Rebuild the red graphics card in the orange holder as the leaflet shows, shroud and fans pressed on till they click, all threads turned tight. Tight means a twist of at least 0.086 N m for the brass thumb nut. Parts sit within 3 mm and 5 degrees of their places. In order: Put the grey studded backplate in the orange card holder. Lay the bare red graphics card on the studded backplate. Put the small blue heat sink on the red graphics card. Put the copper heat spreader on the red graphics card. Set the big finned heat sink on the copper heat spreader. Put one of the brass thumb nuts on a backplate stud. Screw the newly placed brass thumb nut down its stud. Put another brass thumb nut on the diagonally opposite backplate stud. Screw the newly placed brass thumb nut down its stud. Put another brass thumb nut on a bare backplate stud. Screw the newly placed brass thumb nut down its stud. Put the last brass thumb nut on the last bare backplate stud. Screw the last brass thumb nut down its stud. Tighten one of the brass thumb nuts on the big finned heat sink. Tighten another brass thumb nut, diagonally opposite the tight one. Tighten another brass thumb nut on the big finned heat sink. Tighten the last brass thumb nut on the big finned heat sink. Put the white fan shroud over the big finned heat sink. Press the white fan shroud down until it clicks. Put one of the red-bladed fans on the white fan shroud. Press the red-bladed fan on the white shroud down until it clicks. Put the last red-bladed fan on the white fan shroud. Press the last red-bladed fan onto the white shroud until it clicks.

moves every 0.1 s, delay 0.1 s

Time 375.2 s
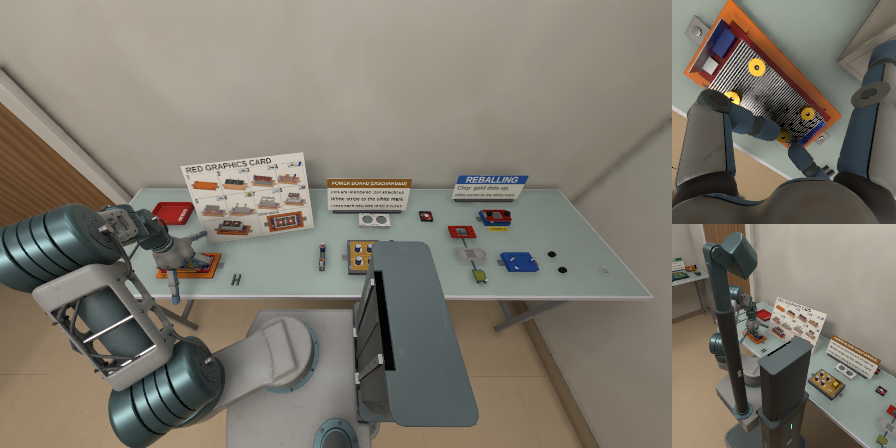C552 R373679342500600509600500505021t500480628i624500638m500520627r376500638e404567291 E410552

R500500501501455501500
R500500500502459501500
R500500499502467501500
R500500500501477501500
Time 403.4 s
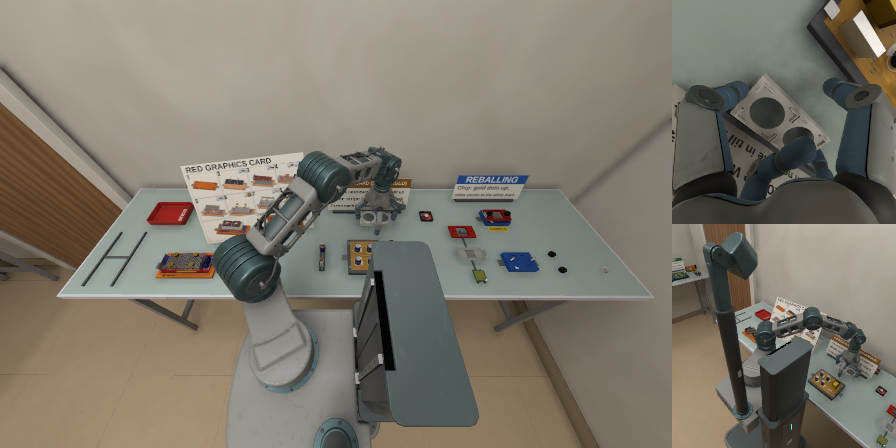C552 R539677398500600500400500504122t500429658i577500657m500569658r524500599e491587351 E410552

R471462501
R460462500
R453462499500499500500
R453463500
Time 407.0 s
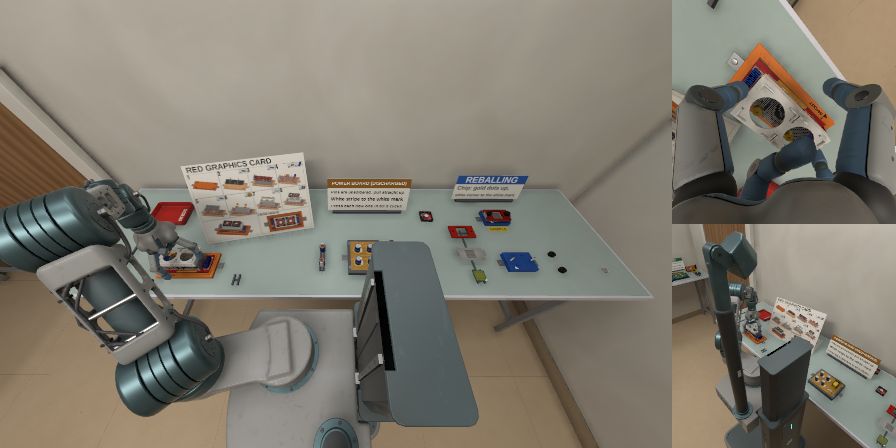C552 R364667346500600500400500501122t500429658i577500657m500569658r524500598e401565297 E410552

hold
R500500500
hold
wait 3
R501505500499500500500
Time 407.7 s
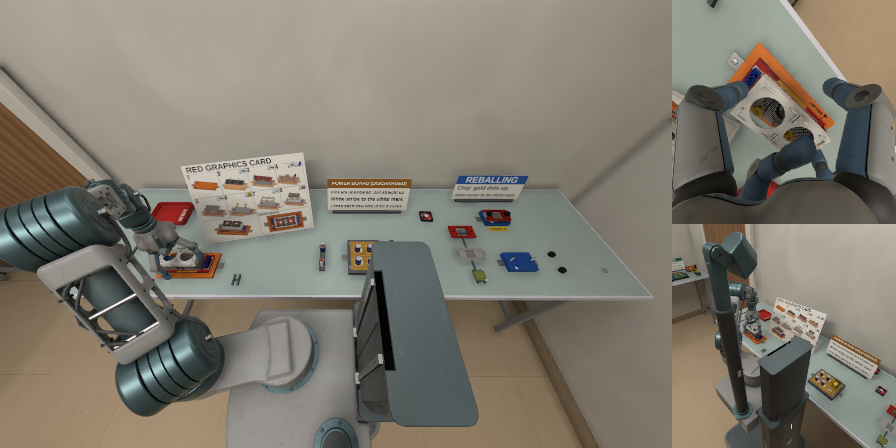C552 R364667346500600500400500500122t500429658i577500657m500569658r524500598e401565297 E410552

R501510501
R501512501
R500510500
R500508500
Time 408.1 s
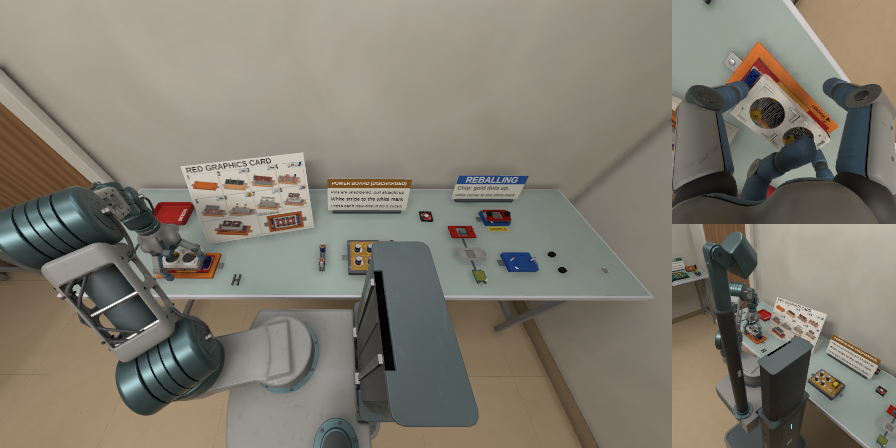C552 R364671347500600499400500500122t500429658i577500657m500569658r524500598e401566299 E410552

R500506500
hold
hold
Rt500492500m500507500
Rt500489500m500508500
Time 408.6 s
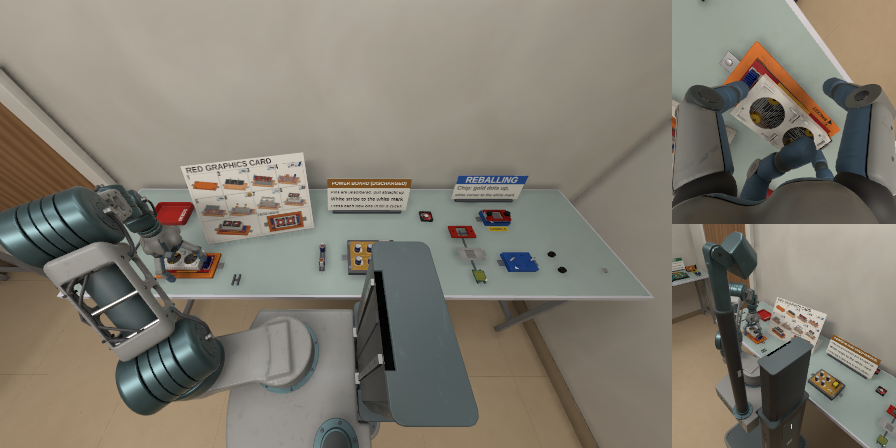C552 R364673347500600499400500500122t500429658i577500657m500569658r524500598e400567300 E410552

Rt500488499m500510499
Rt500495499m500508499
Rt500501500m500504500
Rt500504500m500501500
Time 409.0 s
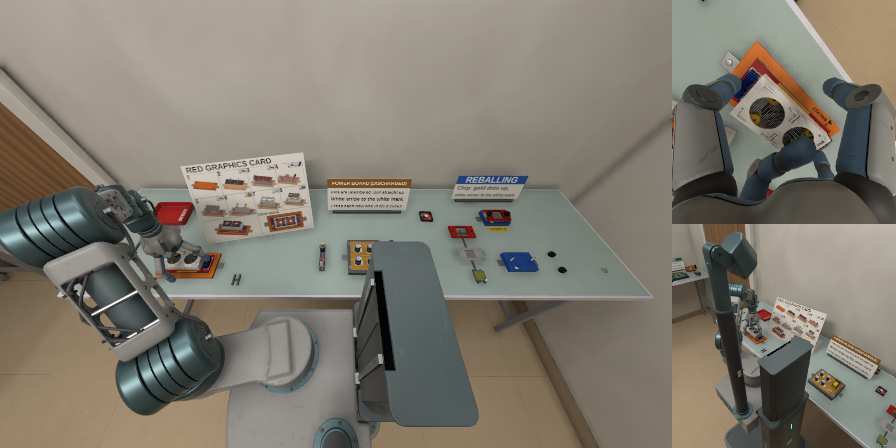C552 R364673347500600499400500500143t500417657i577500657m500578657r524500598e400567300 E410552

Rm500499500
hold
hold
hold
R500493500
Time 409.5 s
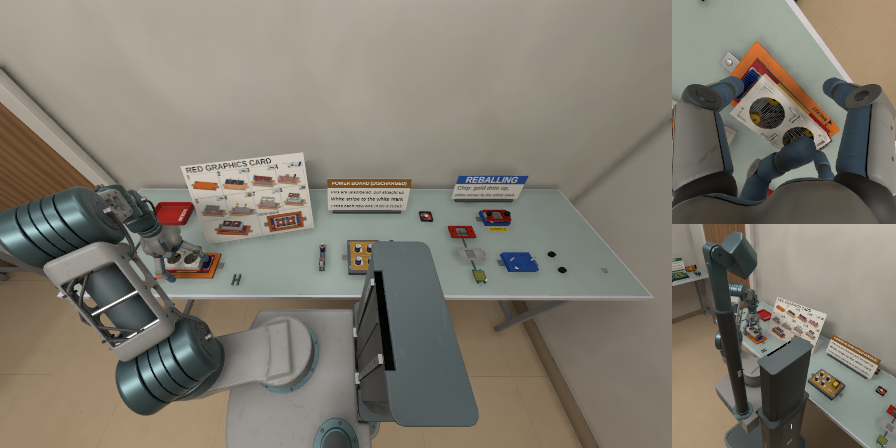C552 R364673347500600499400500500139t500421657i577500657m500579658r524500598e400567300 E410552

R500487500
R500484500
R500486500
R500491500
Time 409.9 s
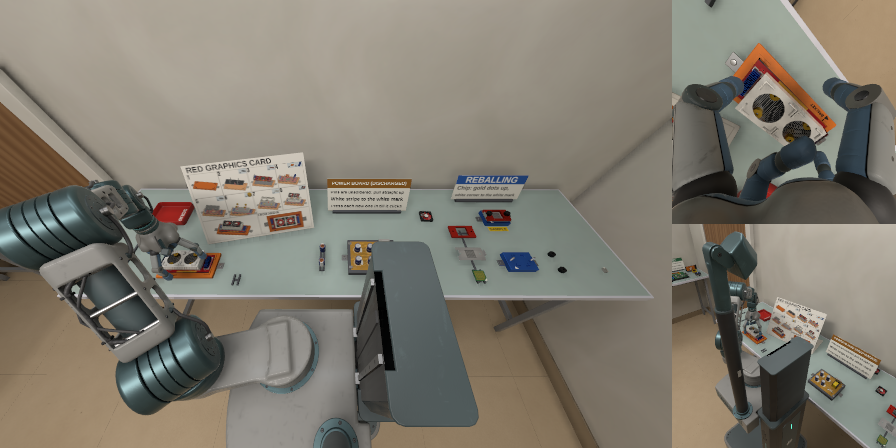C552 R364668347500600500400500500139t500421657i577500657m500579658r524500598e401565298 E410552

hold
R500499500
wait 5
Rt500525500i504500501m500481502
Rt500535501i516500496m500478502
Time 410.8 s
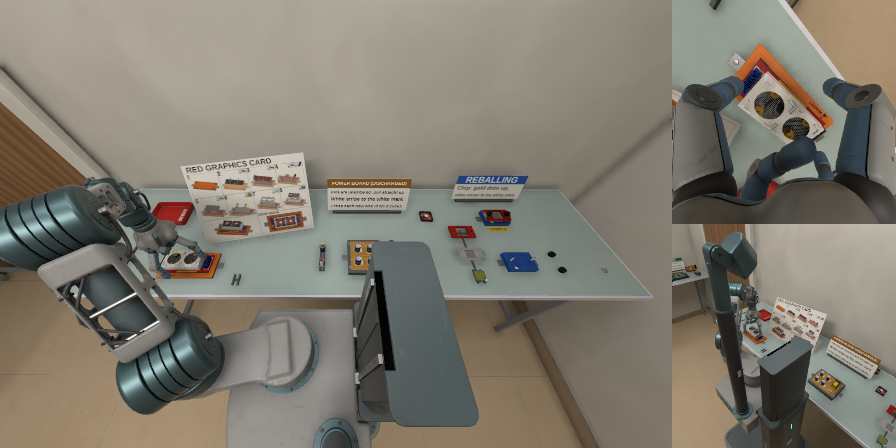C552 R364666346500600499400500500139t500421657i577500657m500579658r524500598e402564298 E410552

Rt500530502i519500494m500478502
Rt500523501i519500493m500481501
Rt500523499i513500495m500483500
Rt500519498i509500497m500483500
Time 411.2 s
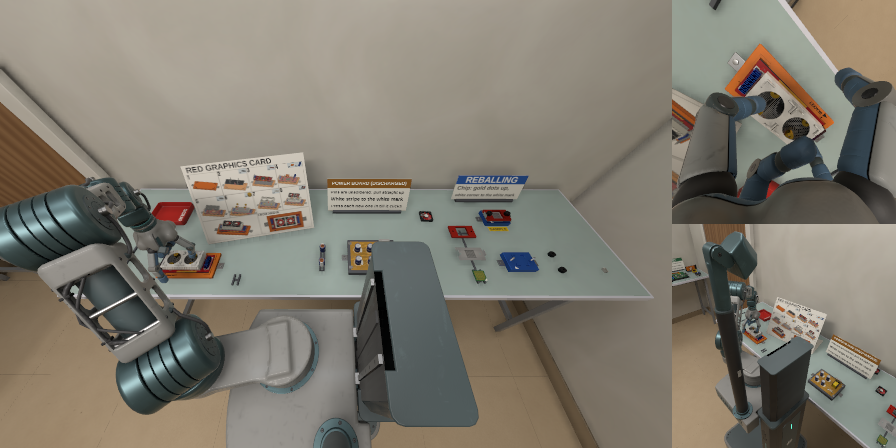C552 R364666346500600499400500500079t500457660i594500653m500555660r524500598e402564298 E410552

Ri507500498m500484499
Ri506500498m500484498
Ri506500498m500485498
Ri506500497m500489498
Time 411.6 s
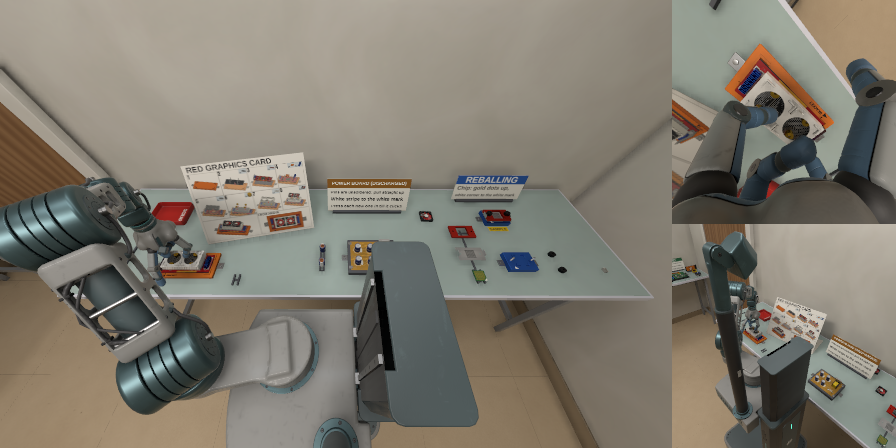C552 R364666346500600499400500500041t500476658i605500649m500535659r524500598e402564298 E410552

Ri506500497
Ri506500497
Ri505500497
R500500500500504500500i505500497
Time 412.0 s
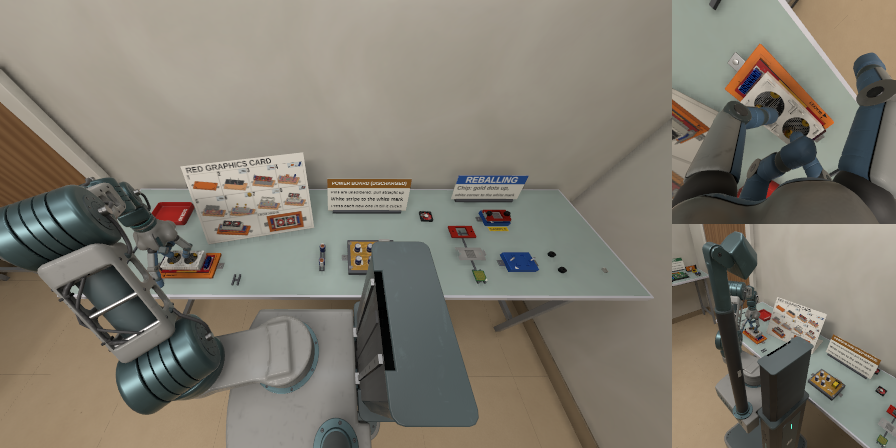C552 R364666346500600499400500500031t500476658i612500646m500525658r524500598e402564298 E410552

R500500500500511500500i505500497
R501500500500521500500
R501500500500532500500
R501500500500541500500
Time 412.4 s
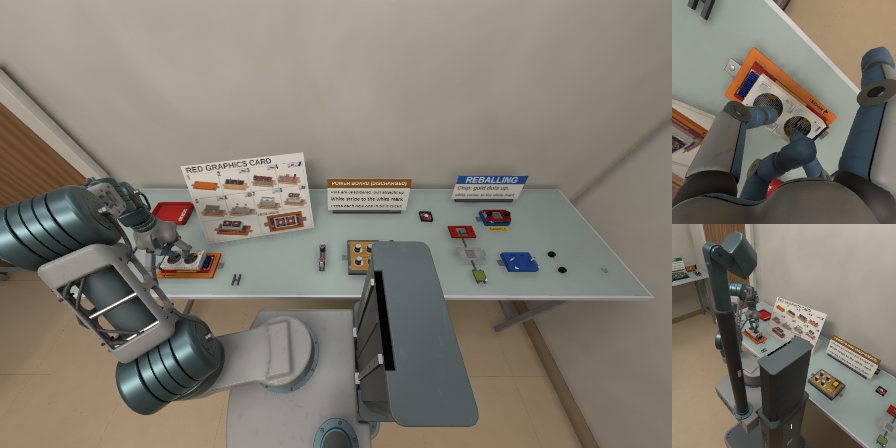C552 R364666346500600499401500516030t500476658i618500643m500525658r524500598e402564297 E410552

R500500500500547500500
R500500500500549500500e501504496
R501500500500550500500
R501500499500548500500
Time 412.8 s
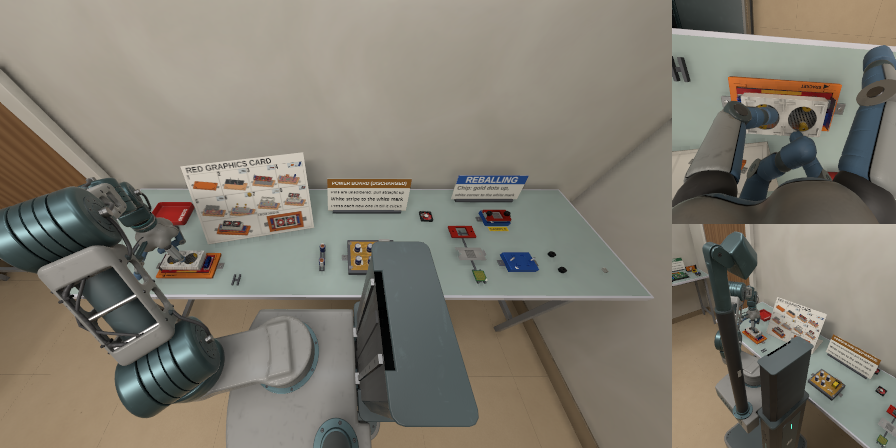C552 R364666347500600500431500572030t500476658i619500642m500525658r524500598e402565297 E410552

R501500500500544500500
R501500500500536500500
R501500500500526500500
R500500500500515500500
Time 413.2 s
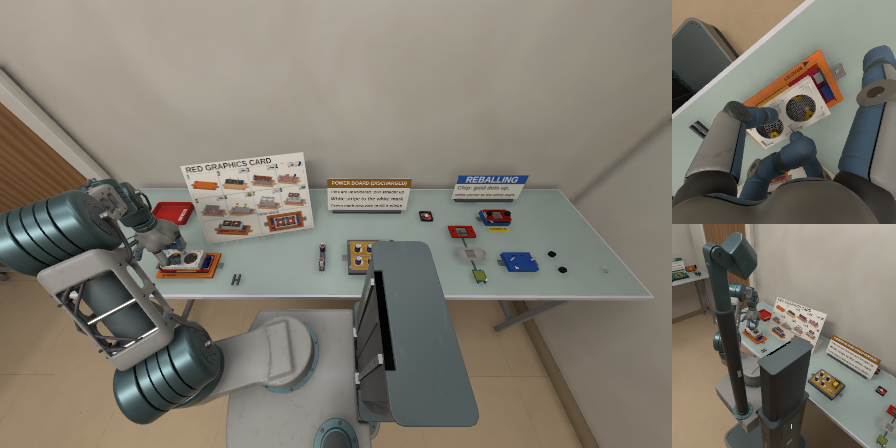C552 R365666346500600500487500599030t500476658i619500642m500525658r524500598e402565296 E410552

R500500500500506500500
hold
hold
hold
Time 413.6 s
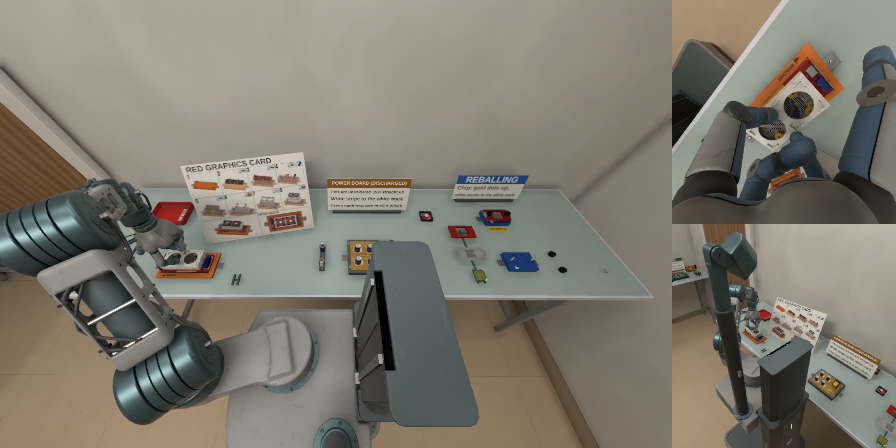C552 R365666346500600500500500600030t500476658i619500642m500525658r524500598e402565296 E410552

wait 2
R500505500
R500509500
R500511500
R500511500
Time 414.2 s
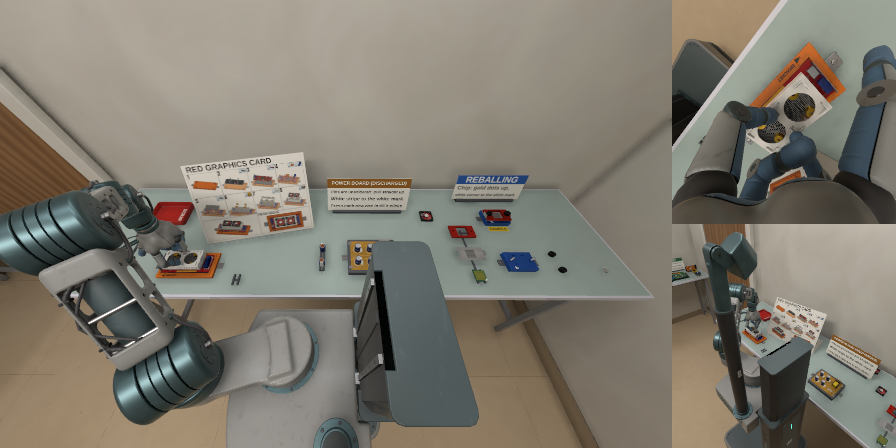C552 R365668346500600500500500600030t500476658i619500642m500525657r524500598e402566297 E410552

R500513500m500499500
R500516500
R500516500m500498501
R500515500t500500502m500498502
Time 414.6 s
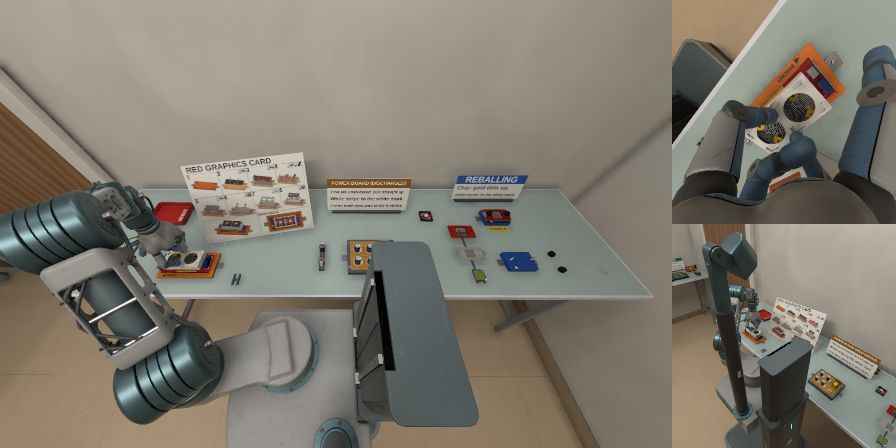C552 R364669347499600500500500600030t500476657i619500642m500524657r524500598e401566298 E410552

R500513500t500501502
R500511499m500499502
R500507499
R500503499
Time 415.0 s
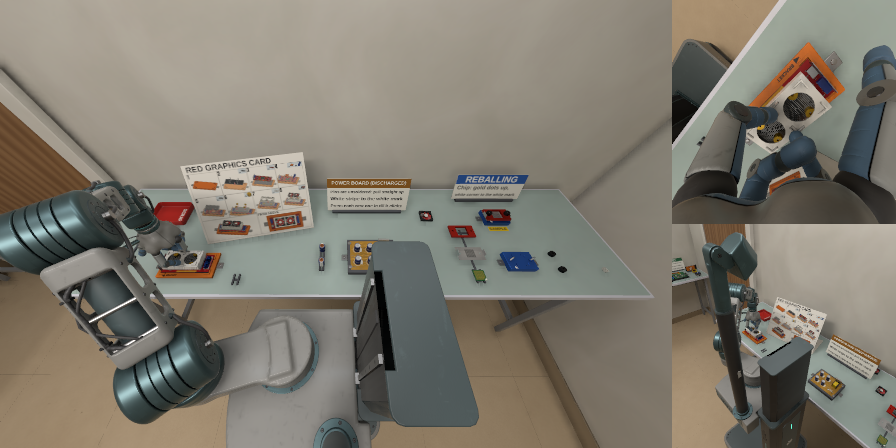C552 R364668347499600500500500600030t500475658i619500642m500524658r524500598e401566297 E410552

R500499499t500500499m500501499
R500495499t500501497m500501497
R500493500t500500498m500503498
R500494501m500501499
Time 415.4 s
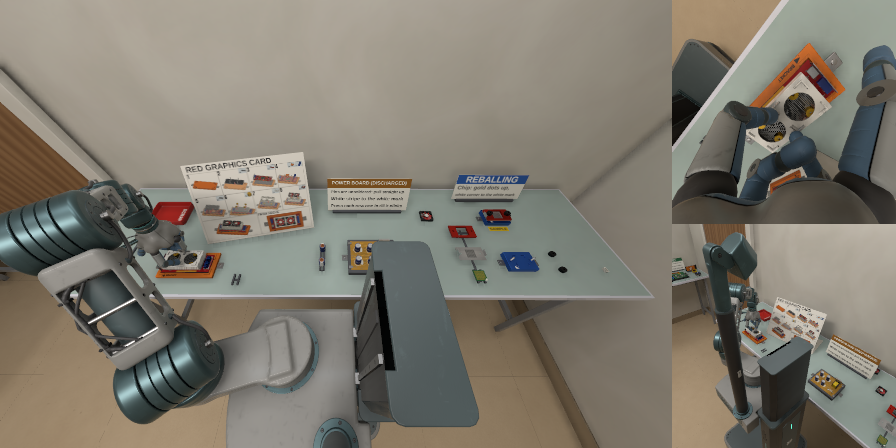C552 R365667346500600500500500600029t500476657i619500642m500524657r524500598e402566296 E410552

Rt500499501m500500501
hold
hold
Rm500499500
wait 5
R500492500t500488500i506500496m500512500r457500556
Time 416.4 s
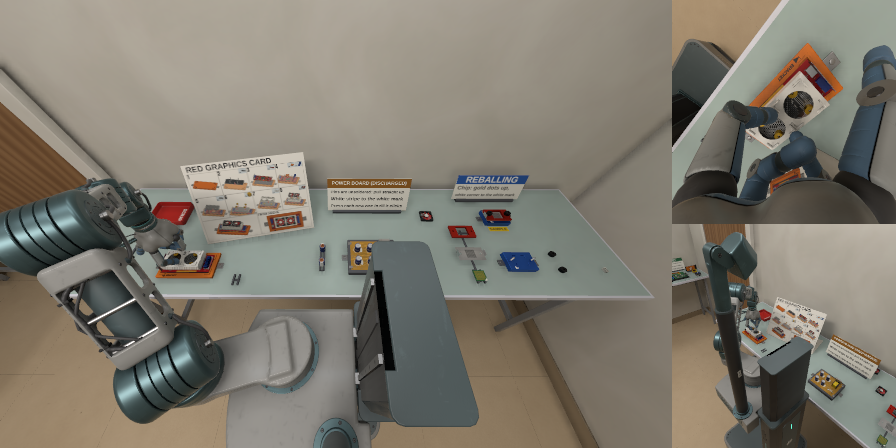C552 R365666347500600500500500600030t500475657i619500642m500524657r524500598e402565296 E410552

R503483500502500502500t500484500m500516500r378500557
R515478499509500510500i504500497r364500536
R529478498516500519500i501500499r391500495
R537480496521500525500r445500476
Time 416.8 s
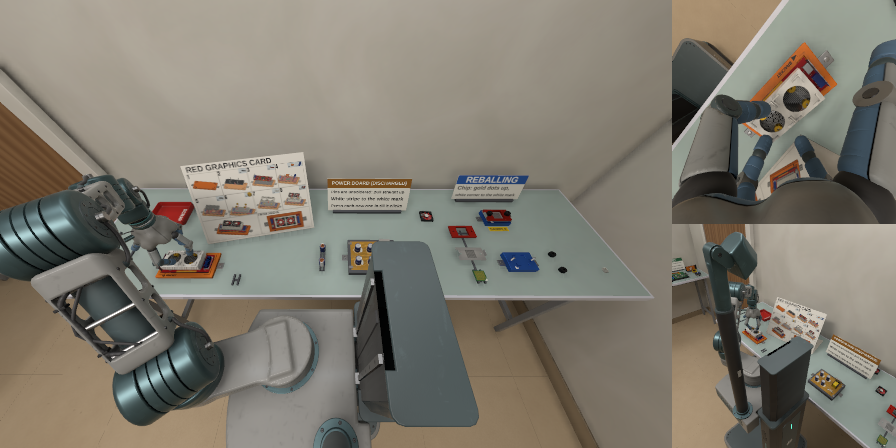C552 R367661347494600505500495600057t500461657i624500638m500537658r434500665e408561291 E410552

R537484497522500525500r478500484
R528489498518500520500r489500491
R519493499512500513500r494500495
R509497500505500506500
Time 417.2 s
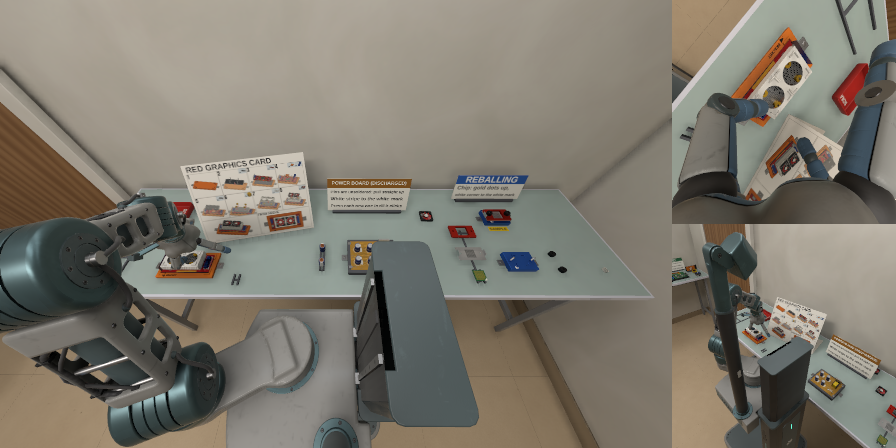C552 R380653346462587532506467594062t500459657i624500638m500540658r379500641e425552273 E410552

R503499501501501502500
hold
hold
hold
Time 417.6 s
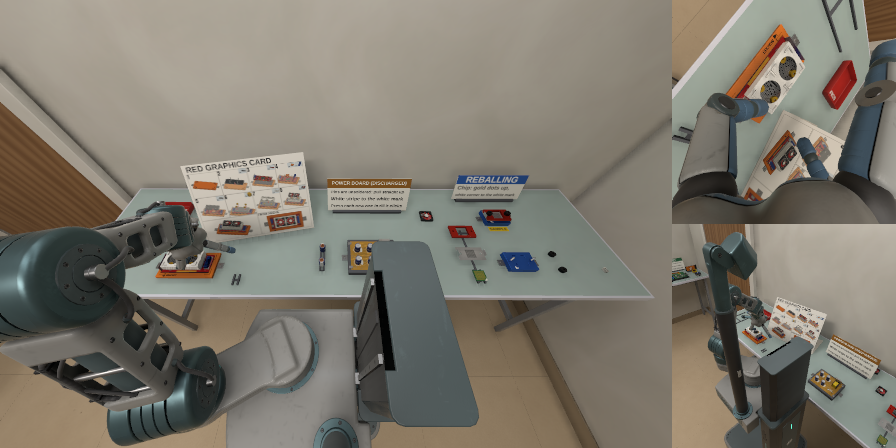C552 R382652346458583537509463593062t500459657i624500638m500540658r376500638e427551271 E410552

B497500500
B486500500
B472500500
B459500500
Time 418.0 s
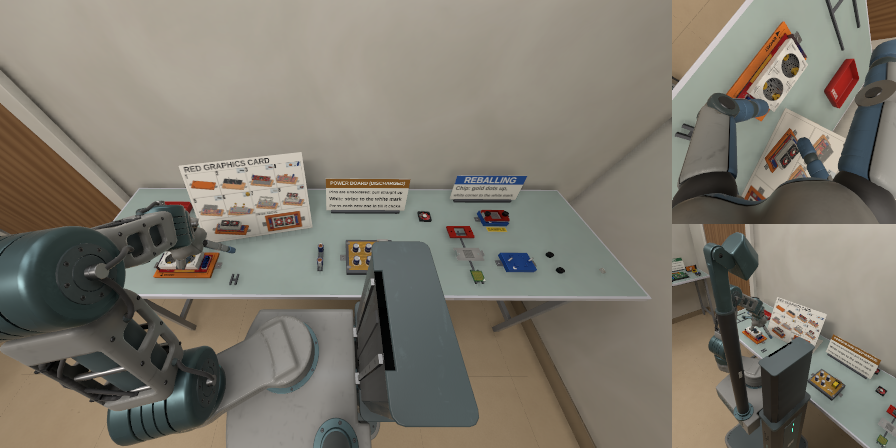C552 R383652347458583537509464593062t500459657i624500638m500540658r376500638e427552272 E410552

B449500500
R501500500 B442500500
B440500500
B443500500
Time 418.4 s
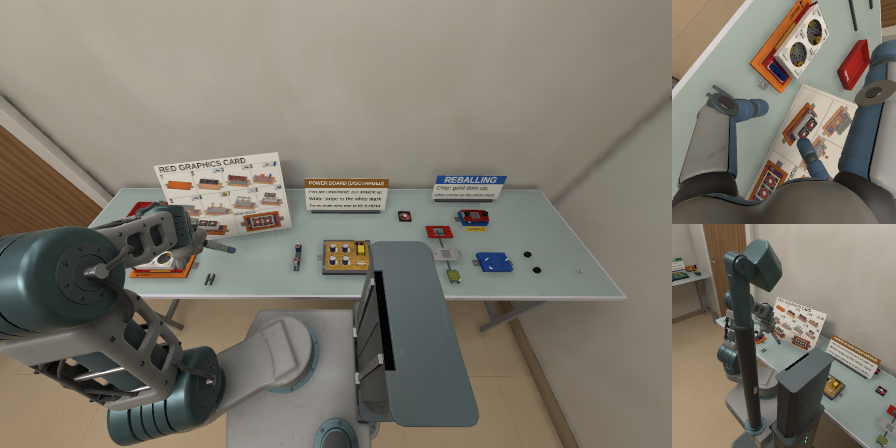C552 R382652346458583537509464593062t500459657i624500638m500540658r376500638e424551272 E410552

B450500500
B460500500
B473500500
B487500500
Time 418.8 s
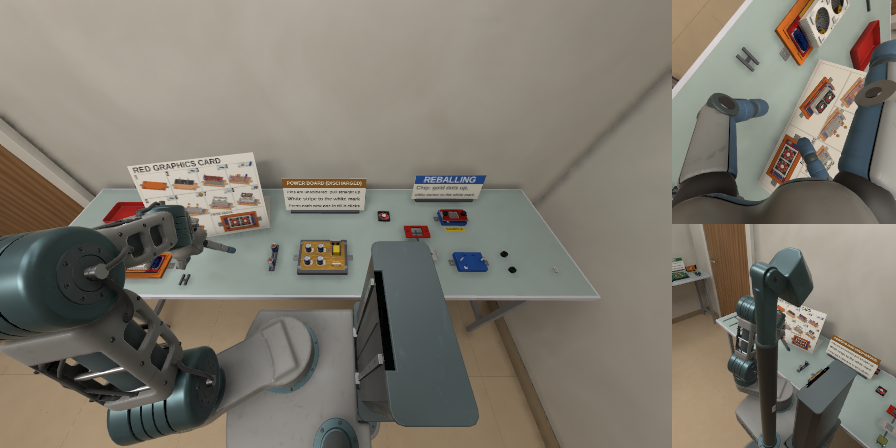C552 R382652346458583537509464593062t500459657i624500638m500540658r376500638e425551272 E410552

hold
hold
hold
hold
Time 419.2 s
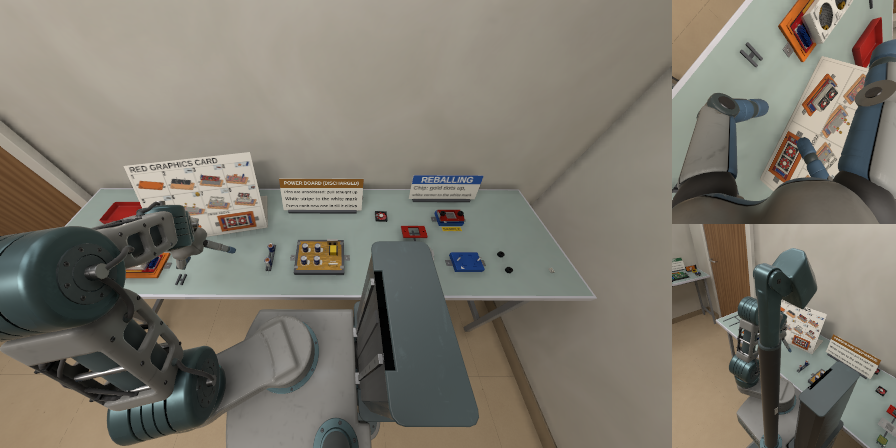C552 R382652346458583537509464593062t500459657i624500638m500540658r376500638e428551272 E410552

R509499502501499498500
R519498505503497495500
R534496508505494492500
R545495510507492490500
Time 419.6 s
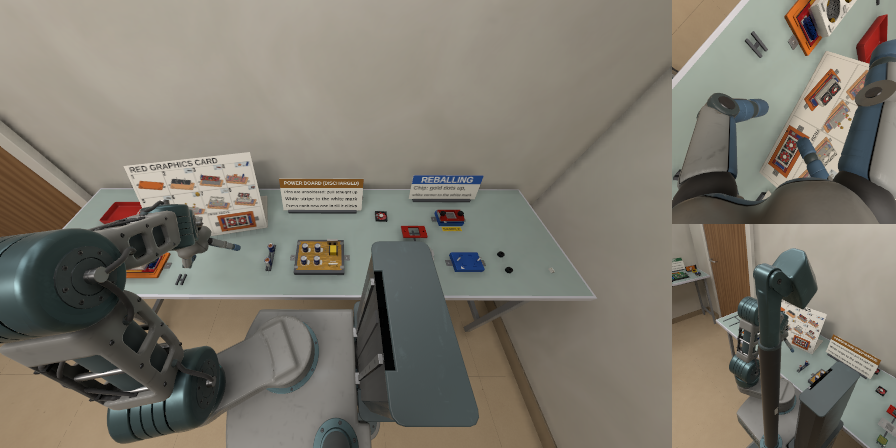C552 R388652348460584538504461592062t500459657i624500638m500540658r376500638e428551271 E410552

R552495512507491488500
R554494513507491487500
R555494513507491486500
R555494513507491486500
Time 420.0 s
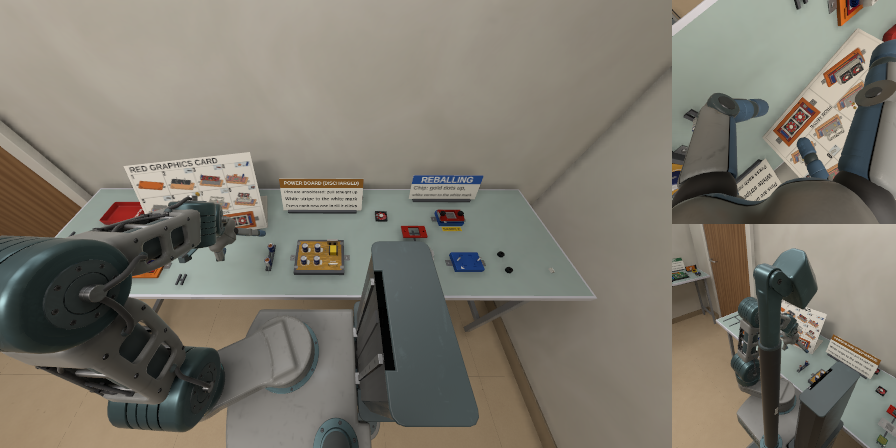C552 R410649353470585542485452586062t500459657i624500638m500540658r376500638e431550269 E410552

R555494513506491486500e498498506
R555494513506491485500e495497510
R555496514505491485500e497498513
R556497513505491485500e500499517
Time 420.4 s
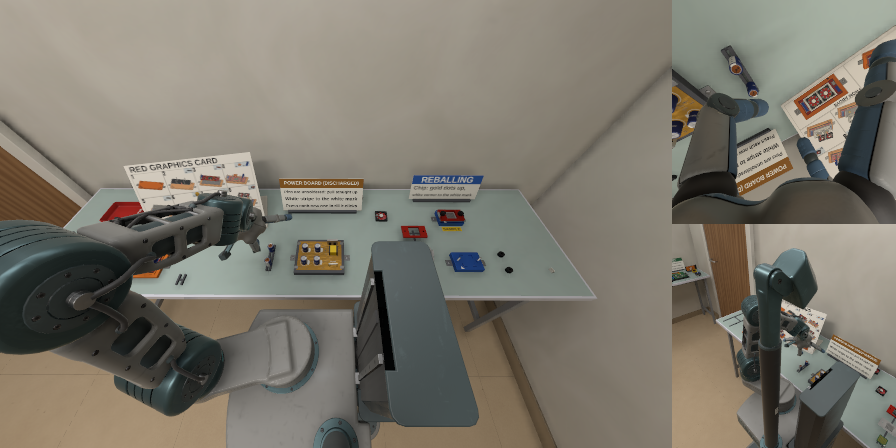C552 R433647358481586547463450578062t500459657i624500638m500540658r376500638e431549271 E410552

R556499513504490485500e501500521
R555501513503490485500e504500524
R555502513502491484500e507501526
R555503513502491484500e510501528
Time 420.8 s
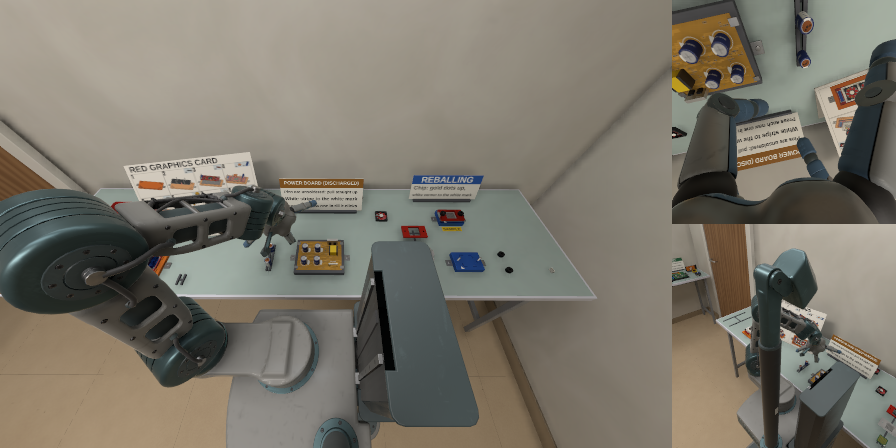C552 R457646364493587550443456569062t500459657i624500638m500540658r376500638e432549280 E410552

R554504514502491484500e513501529
R555504514501491484500e516502529
R555504513501491484500e520503527
R555504512500491484500
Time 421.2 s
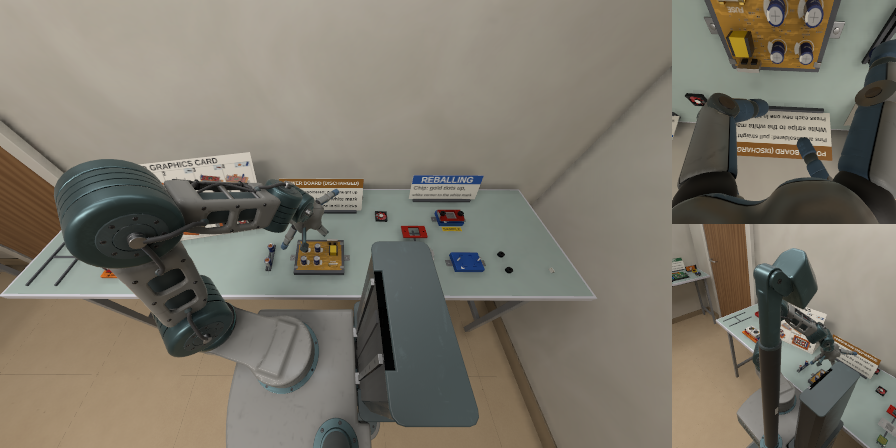C552 R480648370505586551425470559062t500459657i624500638m500540658r376500638e438550292 E410552

R555504513499491485500
R555504513499491485500
R555504513498491485500
R555504513497491486500
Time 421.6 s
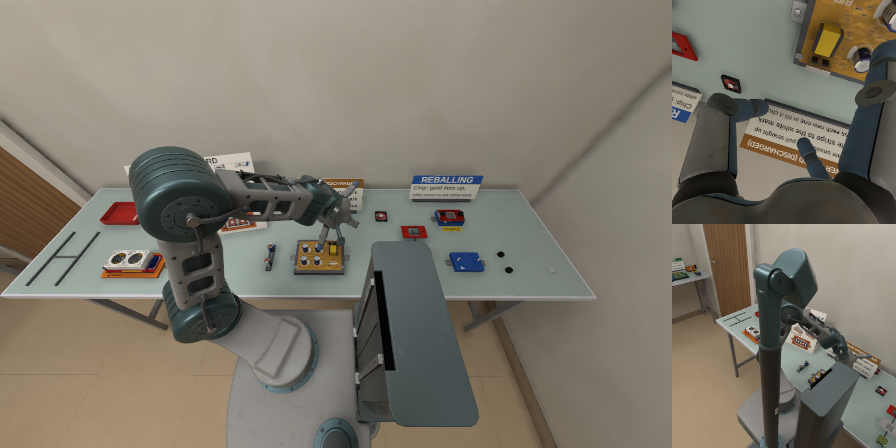C552 R504650375517584551413488548062t500459657i624500638m500540658r376500638e448553302 E410552

R554507517494490488500
R552511521491489491500
R547517527486489495500
R541522531482489499500
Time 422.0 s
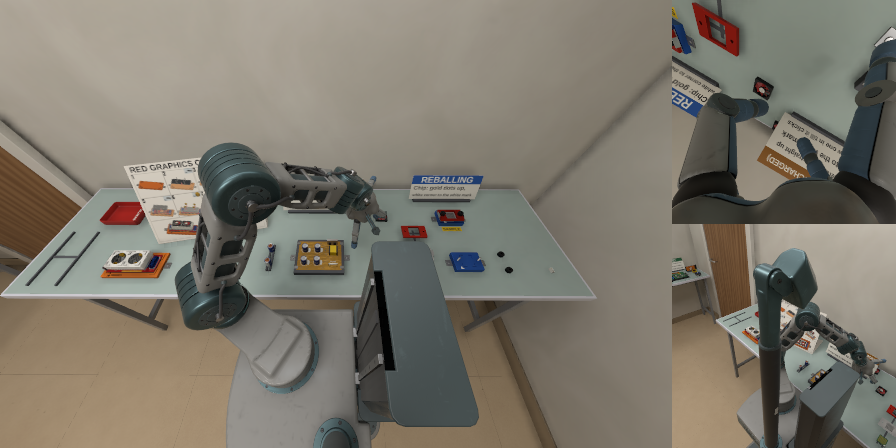C552 R526654382522587545406506534062t500459657i624500638m500540658r376500638e462558313 E410552

R535526536479489504500
R532528537478490507500
R530528537479490508500
R526526534481490508500
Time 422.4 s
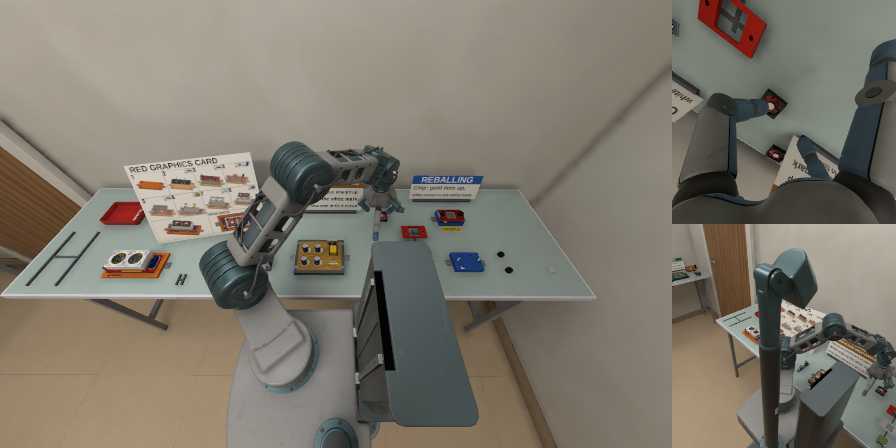C552 R540665396510598519402507516062t500459657i624500638m500540658r376500638e482572336 E410552

R519520526486492507500
R513513517491495504500
R506505509496497502500
hold
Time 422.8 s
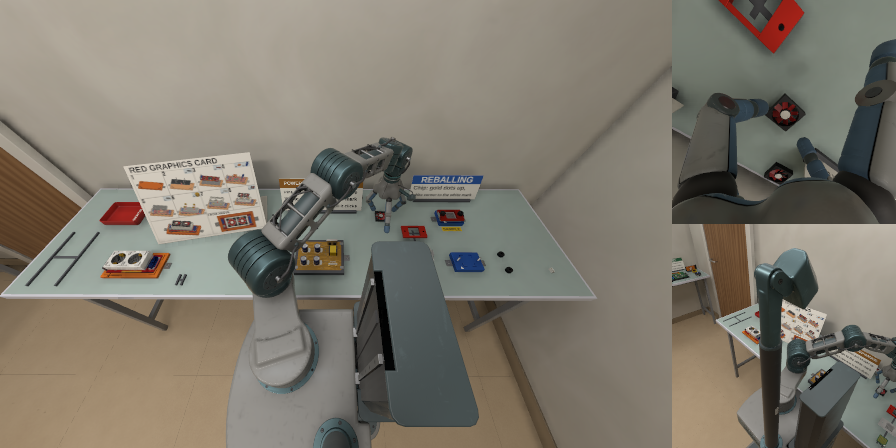C552 R548673405500600500400500505062t500459657i624500638m500540658r376500638e499587354 E410552

hold
hold
hold
hold
hold
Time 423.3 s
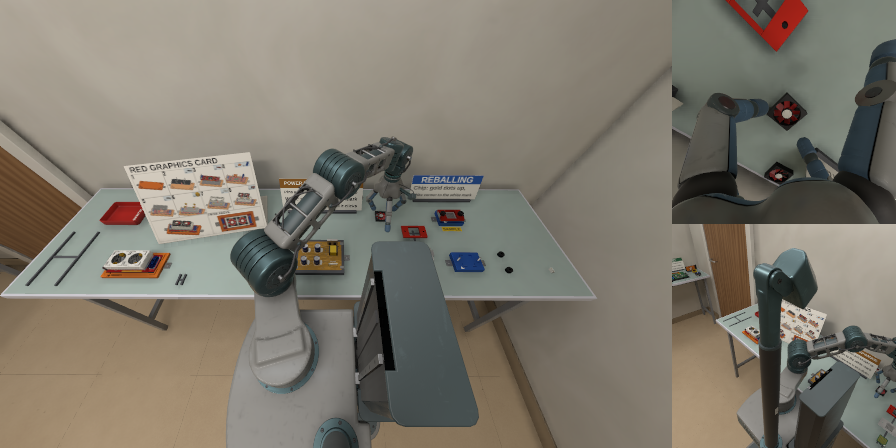C552 R548673406500600500400500505062t500459657i624500638m500540658r376500638e500588355 E410552

hold
R499507499
R498514498
R498519498
R498520498
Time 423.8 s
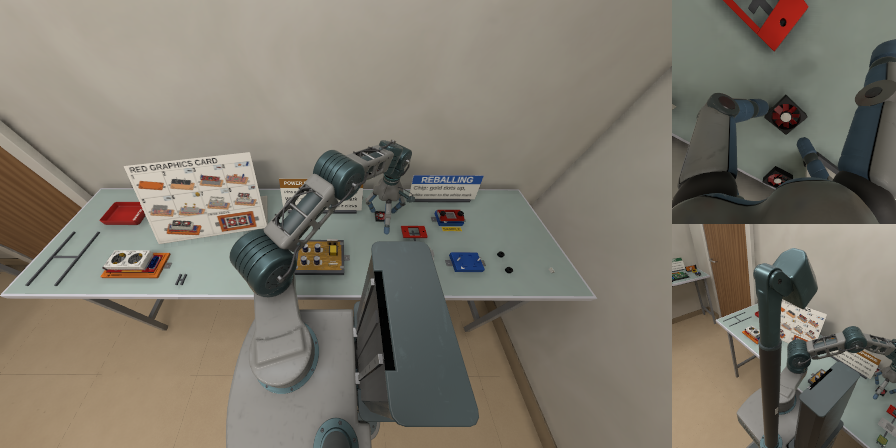C552 R547677405499600500400499505062t500459657i624500638m500540658r376500638e500589355 E410552

R499518499
R500513500500500499500
R500507500
hold
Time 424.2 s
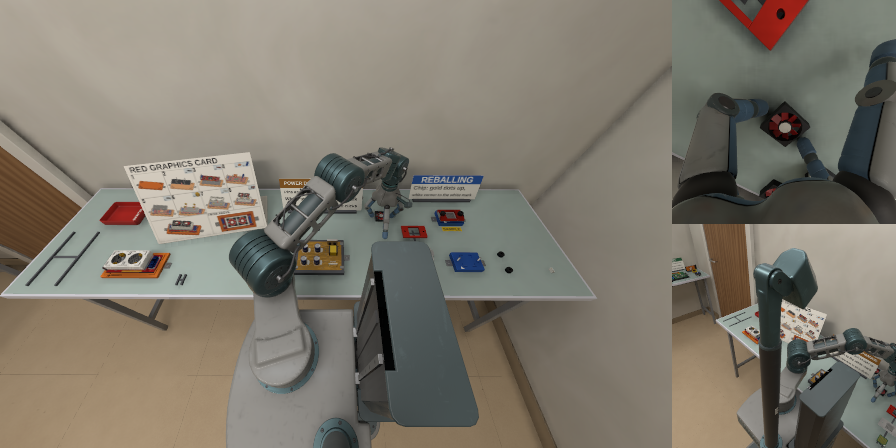C552 R547683405500600500400500505062t500459657i624500638m500540658r376500638e500592356 E410552

hold
Rt500512500m500488500
hold
Rt500502499m500496499
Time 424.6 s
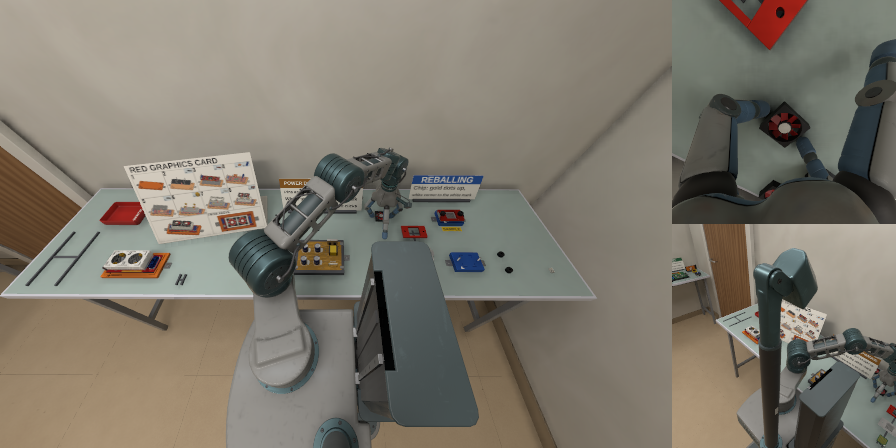C552 R547683405500600500400500505052t500465658i624500638m500536658r376500638e500592356 E410552

Rt500504498i497500503m500490497r502500501
Rt500508496i493500506m500485494r505500505
Rt500510497m500484494r507500506
Ri493500505r507500505
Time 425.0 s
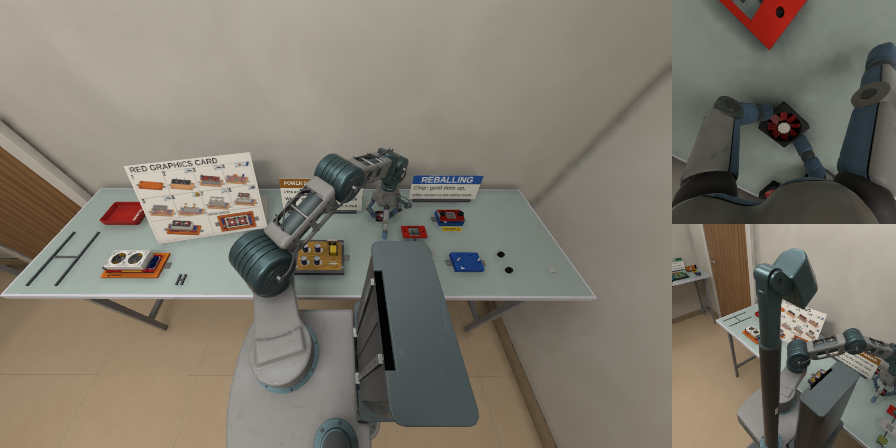C552 R547684405500600500400500505046t500468657i620500642m500532657r379500641e500592356 E410552

Rt500509497i493500505r507500505
Ri493500505r507500505
Ri493500505r507500505
Ri493500505r507500505
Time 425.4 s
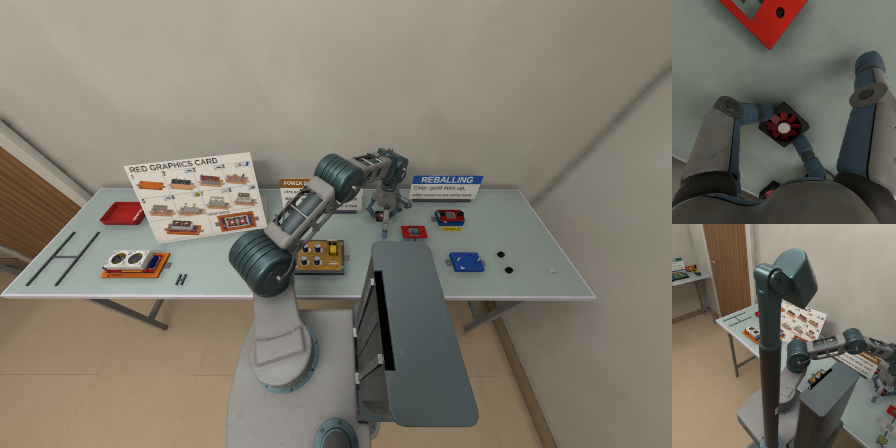C552 R547684405500600500400500505045t500468657i612500648m500532657r388500647e500592356 E410552

R500498500i493500504r507500505
R500491500i493500504r507500504
R499481499i494500504r506500503
R496473493i493500503r503500502
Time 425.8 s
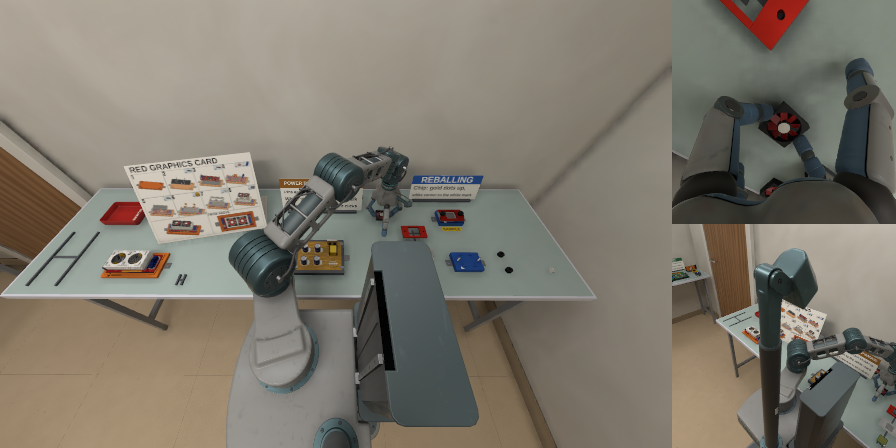C552 R547681405500600500400500505045t500468657i604500653m500532657r396500653e500592356 E410552

R491468485i496500502r504500502
R483468471
R475471460i498500501r501500500
R471473454r501500500
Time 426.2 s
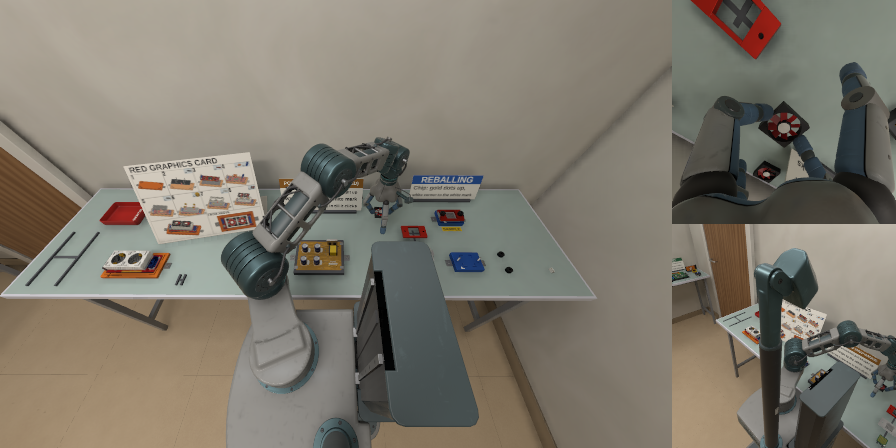C552 R542669396500600501400500505045t500468657i599500655m500532657r400500655e494582350 E410552

R470474455r502500501
R465474459
R459475465
R454478475
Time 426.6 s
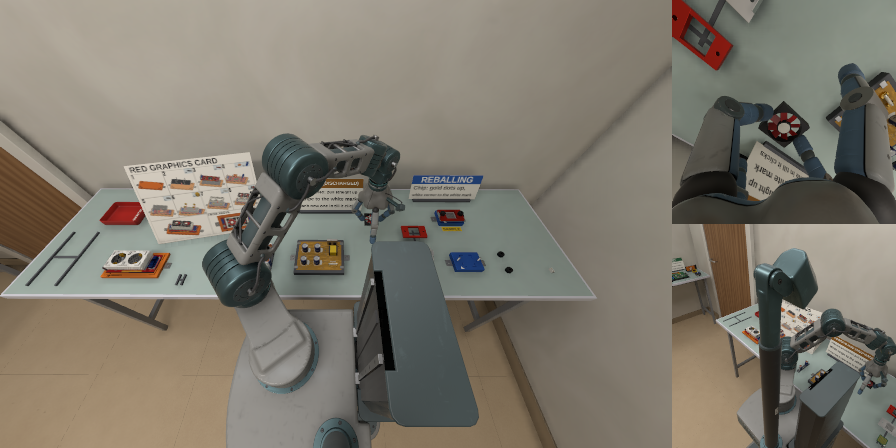C552 R528658379501600501400501505045t500468657i598500656m500532657r402500656e479568336 E410552

R453482484
R462487492
R474492497
R488497500
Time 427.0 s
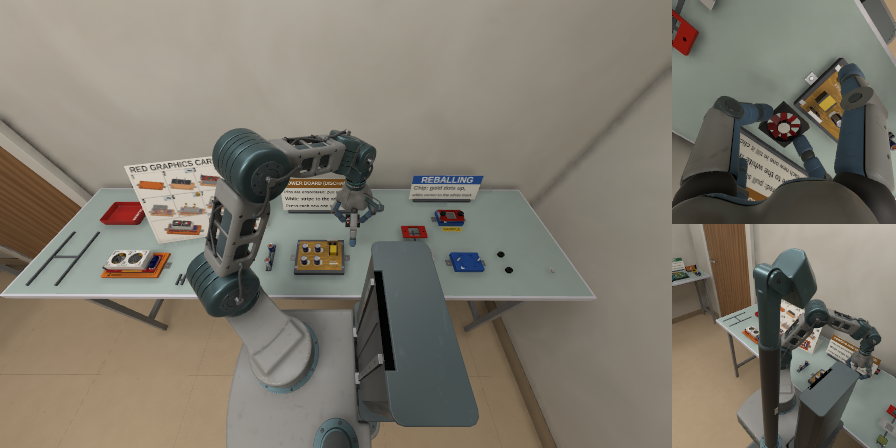C552 R512651373501600501400501505045t500468657i597500656m500532657r402500656e464559326 E410552

R496499500
R499500500
hold
hold
B503500500
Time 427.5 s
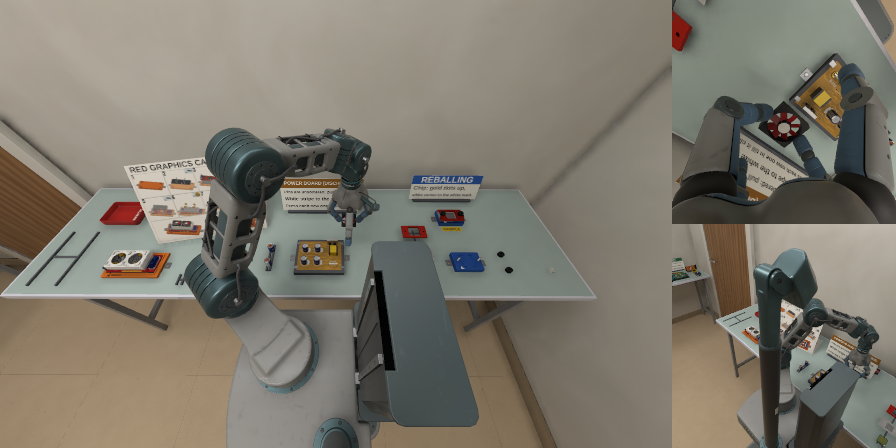C552 R509651373500600500400500505045t500468657i597500656m500532657r402500656e462559325 E410552

B514500500
B528500500
B542500500
B551500500
